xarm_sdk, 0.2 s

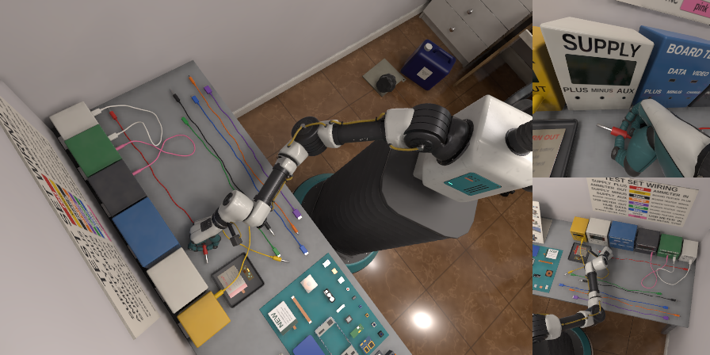R 477 -563 -5, 35 24 -91, 55 -83 0, 1, tips 19 34 106, 19 56 106, 7 43 69, -10 40 61, -21 40 55. Base. Camera 571 -529 1118, -34 4 -94, -39 90 18
arm.set_servo_cartesian([477.4, -563.1, -4.6, -179.9, -25.1, 33.5])
arm.set_gripper_position(8)
arm.move_thumb(18.8, 34.0, 105.8)
arm.move_index(18.7, 56.4, 106.3)
arm.move_middle(6.7, 43.3, 69.1)
arm.move_ring(-9.7, 39.9, 61.3)
arm.move_little(-20.5, 39.6, 54.8)
base.move(0.0, 0.0, 0.0)

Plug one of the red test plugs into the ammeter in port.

arm.set_servo_cartesian([477.2, -563.1, -5.4, -179.9, -25.1, 33.4])
arm.set_gripper_position(0)
arm.move_thumb(20.0, 50.3, 96.9)
arm.move_index(22.0, 42.9, 97.8)
arm.move_middle(6.7, 43.3, 66.1)
arm.move_ring(-9.7, 39.9, 58.4)
arm.move_little(-20.3, 39.6, 53.7)
base.move(0.1, -0.1, 0.0)
